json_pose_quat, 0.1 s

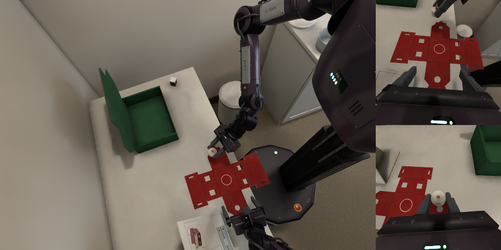R 406 -90 77, 64 19 -74, 28 -96 0, 36. L 362 142 68, 7 -66 -75, -99 -10 0, 110. Base. Camera 494 212 994, -1 -44 -90, -98 19 -9
{"right": {"position": [0.406, -0.090, 0.077], "rotation": [0.050, -0.924, -0.132, -0.355], "gripper": 0.036}, "left": {"position": [0.362, 0.142, 0.068], "rotation": [0.240, 0.694, -0.625, 0.264], "gripper": 0.110}, "base": [0.000, 0.000, 0.000]}

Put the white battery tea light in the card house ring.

{"right": {"position": [0.391, -0.039, 0.070], "rotation": [0.062, -0.919, -0.164, -0.352], "gripper": 0.032}}
